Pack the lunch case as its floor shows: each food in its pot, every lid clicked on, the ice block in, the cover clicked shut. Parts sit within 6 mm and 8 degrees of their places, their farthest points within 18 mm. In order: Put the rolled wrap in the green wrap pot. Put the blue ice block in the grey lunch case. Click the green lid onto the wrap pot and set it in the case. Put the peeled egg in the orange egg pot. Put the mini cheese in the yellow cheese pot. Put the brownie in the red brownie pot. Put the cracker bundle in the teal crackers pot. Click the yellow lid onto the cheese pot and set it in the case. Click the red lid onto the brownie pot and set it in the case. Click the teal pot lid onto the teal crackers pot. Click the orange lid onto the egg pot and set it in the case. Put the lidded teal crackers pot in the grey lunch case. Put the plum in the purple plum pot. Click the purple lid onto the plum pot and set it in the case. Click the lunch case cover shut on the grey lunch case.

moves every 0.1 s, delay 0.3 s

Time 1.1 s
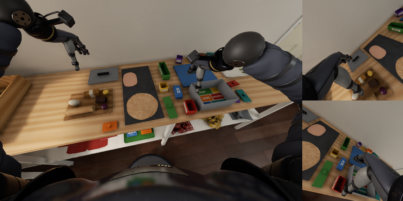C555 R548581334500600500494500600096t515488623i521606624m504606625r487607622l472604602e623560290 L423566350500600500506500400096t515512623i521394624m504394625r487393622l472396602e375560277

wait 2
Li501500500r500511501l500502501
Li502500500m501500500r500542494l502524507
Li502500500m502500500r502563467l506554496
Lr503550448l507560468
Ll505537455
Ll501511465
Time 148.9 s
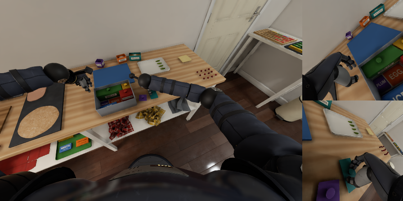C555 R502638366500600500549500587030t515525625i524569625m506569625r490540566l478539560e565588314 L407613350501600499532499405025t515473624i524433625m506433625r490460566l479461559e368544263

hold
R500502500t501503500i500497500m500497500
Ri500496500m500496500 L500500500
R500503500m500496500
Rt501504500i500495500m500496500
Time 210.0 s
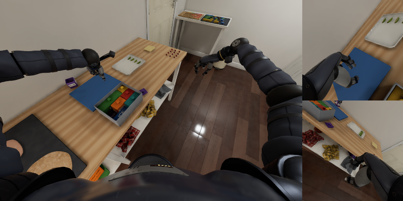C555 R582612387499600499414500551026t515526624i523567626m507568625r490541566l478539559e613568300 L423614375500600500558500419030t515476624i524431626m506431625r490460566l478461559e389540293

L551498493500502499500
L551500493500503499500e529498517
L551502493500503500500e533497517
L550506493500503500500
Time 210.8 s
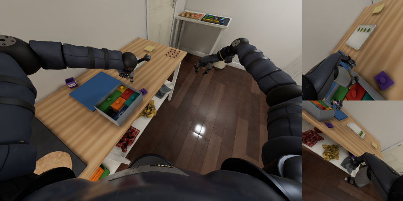C555 R582612387499600499414500551026t515526624i523567626m507568625r490541566l478539559e612568300 L469614369500600500552500414030t515476624i524431626m506431625r490460566l478461559e413538309

L516530497
L506522499
L501511500500501499500
L500504500
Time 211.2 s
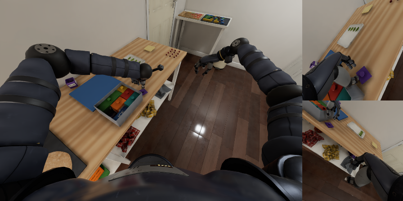C555 R582613387499600499414500551026t515526624i523567626m507568625r490541566l478539559e612568300 L484627367500600500548500413030t515476624i524431626m506431625r490460566l478461559e427545314

hold
hold
hold
L500505499
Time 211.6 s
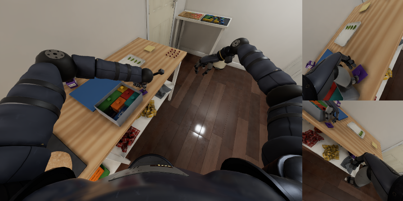C555 R582613387499600499414500551026t515526624i523567626m507568625r490541566l478539559e613568300 L485632367500600500548500412030t515476624i524431626m506431625r490460566l478461559e429550315

L499511499
L499513500
L500511501500499501500
L500508500
L500506499
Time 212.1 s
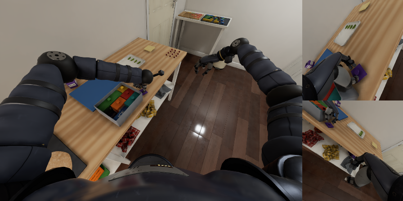C555 R582613387499600499414500551026t515526624i523567626m507568625r490541566l478539559e613568300 L485634367500600500548500412030t515476624i524431626m506431625r490460566l478461559e429551315

hold
L500501500
Li500500499
hold
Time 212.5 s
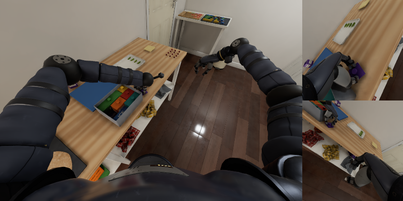C555 R582613387499600499414499551026t515526624i523567626m507568625r490541566l478539559e612568300 L484638367499600500548500413030t515476624i524431626m506431625r490460566l478461559e431554315

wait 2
Lt500496500i500504500m500504500
L499501500
Lm500504500
Lt500496500i500504500m500504500
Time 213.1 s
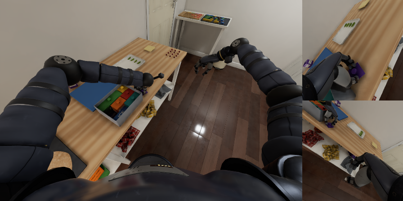C555 R582613387499600499414500551026t515526624i523567626m507568625r490541566l478539559e613568300 L485638367500600500548500412029t515476624i524431625m506431625r490460566l478461559e431554315

Lm500504500
Lt500496500i500504500m500504500
L500502500t500496500i500499500m500499500
Lt500496500m500499500
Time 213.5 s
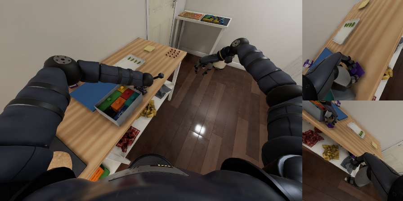C555 R582613387499600499414499551026t515526624i523567626m507568625r490541566l478539559e612568300 L485638367500600500548500412022t515473624i524436625m506436625r490460566l478461559e431554315

Lt500496500
Lt500496500
Lt500496500
Lt500495500
Lt500499500i499501500m500502500
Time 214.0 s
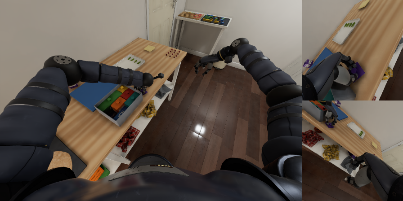C555 R582612387499600499414499551026t515526624i523567626m507568625r490541566l478539559e612568300 L485638367500600500548500413017t515468624i524435625m506436625r490460566l478461559e431554315

Lt500495498i499503499m500504498r500500499l501500499
Lt501492497i499505499m500506498r500500497l501500497
Lm500505498
Lr500500497l501500497
Lr500500497
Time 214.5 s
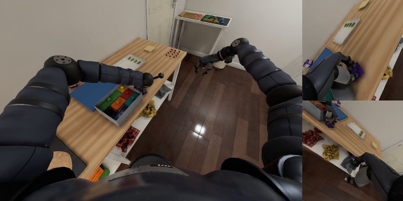C555 R582612387499600499414499551026t515526624i523567626m507568625r490541566l478539559e612568300 L485638367500600500548500412016t515466625i524435625m506436626r490460566l479461559e431554315

Lt500492498l500500498
L499501500r500500497l500500498
L499499500
L499495500r500499497l500499498e499495500
L499486500e498488500
